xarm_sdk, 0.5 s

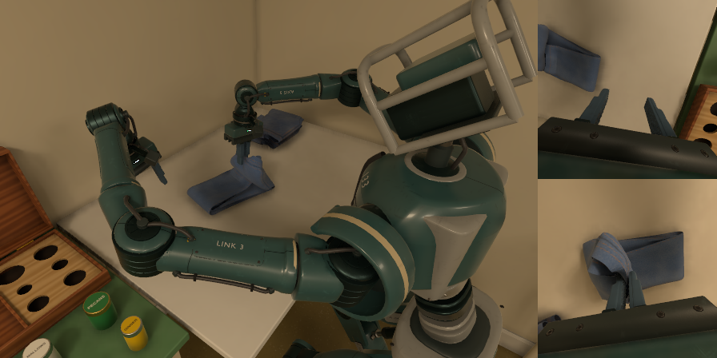R 553 -14 899, 1 11 -99, 9 99 11, 7. L 560 285 954, 0 -25 -97, 0 97 -25, 60. Base. Camera -88 558 1465, 54 -59 -60, -73 -68 1
right.set_servo_cartesian([553.1, -13.6, 899.5, 173.6, -0.2, 175.0])
right.set_gripper_position(56)
left.set_servo_cartesian([560.1, 284.9, 954.4, -165.4, 0.1, -179.8])
left.set_gripper_position(465)
base.move(0.0, 0.0, 0.0)

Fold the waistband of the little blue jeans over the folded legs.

right.set_servo_cartesian([557.2, 29.7, 857.9, 175.2, 0.0, 174.6])
right.set_gripper_position(48)
left.set_servo_cartesian([559.9, 285.0, 954.4, -165.4, 0.1, -179.8])
